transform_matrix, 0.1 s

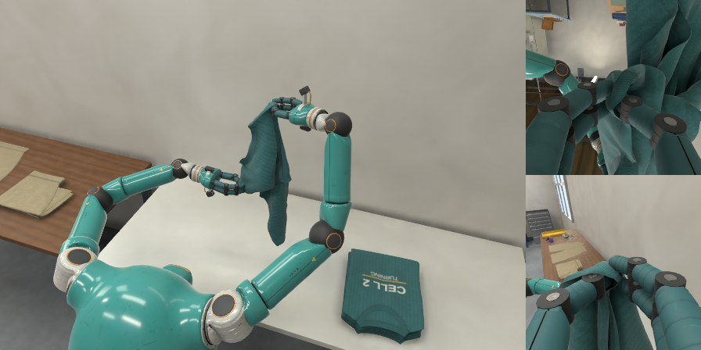R 531 -189 744, 47 87 -14, 88 -47 2, 0, tips 0 -6 145, 12 4 147, -12 4 147. L 482 -92 446, -5 -100 -4, 100 -5 0, 0, tips 0 5 147, 12 -6 147, -12 -5 148. Base. Camera -549 -499 1319, 76 24 -60, 32 -95 2
right matrix: 0.046 0.880 0.473 0.531 0.129 -0.475 0.871 -0.189 0.991 0.021 -0.135 0.744; gripper: 0.000; thumb: 0.000 -0.006 0.145; index: 0.012 0.004 0.147; middle: -0.012 0.004 0.147
left matrix: 0.006 0.999 -0.048 0.482 0.039 -0.048 -0.998 -0.092 -0.999 0.004 -0.039 0.446; gripper: 0.000; thumb: 0.000 0.005 0.147; index: 0.012 -0.006 0.147; middle: -0.012 -0.005 0.148
base: 0.000 0.000 0.000

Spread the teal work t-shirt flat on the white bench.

right matrix: 0.045 0.886 0.462 0.530 0.121 -0.463 0.878 -0.191 0.992 0.017 -0.128 0.737; thumb: 0.000 0.023 0.126; index: 0.012 -0.018 0.134; middle: -0.012 -0.019 0.134
left matrix: 0.006 0.999 -0.047 0.482 0.038 -0.048 -0.998 -0.072 -0.999 0.005 -0.039 0.456; thumb: 0.000 -0.014 0.137; index: 0.012 0.007 0.141; middle: -0.012 0.010 0.141
